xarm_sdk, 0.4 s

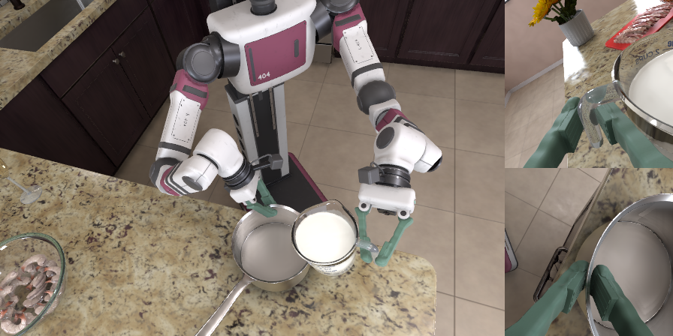R 455 -213 83, 36 31 -88, 83 -54 15, 2. L 680 -123 202, 66 -70 -28, -75 -61 -24, 6. Camera 788 -326 739, -57 16 -81, 43 89 -13
right.set_servo_cartesian([455.1, -213.1, 83.3, 170.6, -26.6, 61.1])
right.set_gripper_position(18)
left.set_servo_cartesian([680.3, -123.0, 201.9, -138.5, -68.4, -90.1])
left.set_gripper_position(48)

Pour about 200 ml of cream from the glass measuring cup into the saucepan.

right.set_servo_cartesian([453.1, -212.4, 85.3, 170.1, -26.7, 61.4])
right.set_gripper_position(3)
left.set_servo_cartesian([676.5, -124.0, 205.5, -124.9, -63.9, -102.2])
left.set_gripper_position(1)
